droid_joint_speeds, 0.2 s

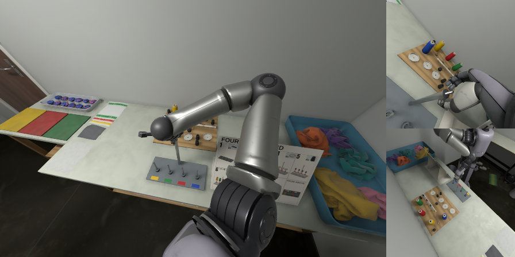R joints 144 60 34 134 72 89 -55, 404 -247 253, 0 1 -100, 51 -86 -1, 29, tips 13 19 104, 20 60 105, 6 60 105, -8 34 55. Torso joints 826. Base. Head -45 49. Camera 106 -57 716, 46 -47 -75, -71 -70 0

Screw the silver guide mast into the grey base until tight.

[0.55, 1.38, -0.34, 0.26, -0.68, -0.59, -2.60, 0.65, 0.000, 0.000, 0.000, 0.000, 0.000, 0.000, 0.000, 0.000, 0.000, 0.000, 0.000, 0.000, 0.004, 0.000, 0.000, 0.00, 0.00, 0.00]
